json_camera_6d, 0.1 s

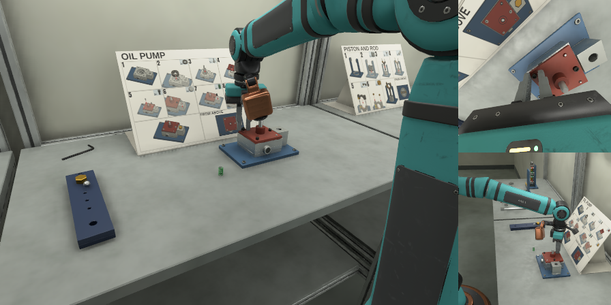R 43 -79 826, -3 89 45, 100 -1 9, 16. Camera 375, 3 -89 -45
{"arm": {"position": [0.043, -0.079, 0.826], "rotation": [-0.081, -0.446, 0.891, 0.996, -0.009, 0.086], "gripper": 0.016}}

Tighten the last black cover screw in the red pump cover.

{"arm": {"position": [0.042, -0.079, 0.826], "rotation": [-0.076, -0.447, 0.891, 0.997, -0.008, 0.082], "gripper": 0.016}}
